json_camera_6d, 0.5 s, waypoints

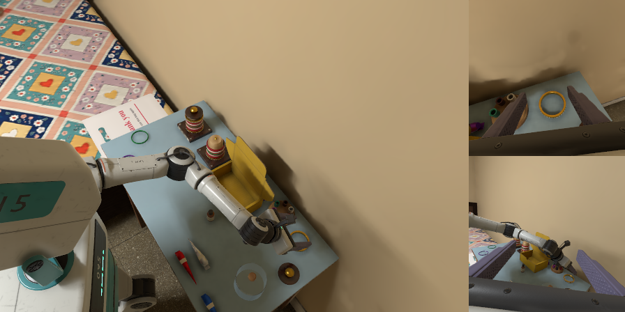R -20 349 666, 19 -75 64, 98 19 -6, 128. L 214 248 1100, 62 18 76, 40 77 -50, 86. Base. Camera 1871, 7 -58 -81
{"right": {"position": [-0.020, 0.349, 0.666], "rotation": [0.081, -0.633, -0.770, 0.979, 0.195, -0.057], "gripper": 0.128}, "left": {"position": [0.214, 0.248, 1.100], "rotation": [0.672, -0.619, -0.406, 0.401, 0.766, -0.503], "gripper": 0.086}, "base": [0.000, 0.000, 0.000]}

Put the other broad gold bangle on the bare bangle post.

{"right": {"position": [-0.021, 0.349, 0.666], "rotation": [0.081, -0.632, -0.770, 0.979, 0.194, -0.056], "gripper": 0.128}, "left": {"position": [0.226, 0.285, 1.150], "rotation": [0.669, -0.621, -0.409, 0.398, 0.764, -0.508], "gripper": 0.086}, "base": [0.000, 0.000, 0.000]}
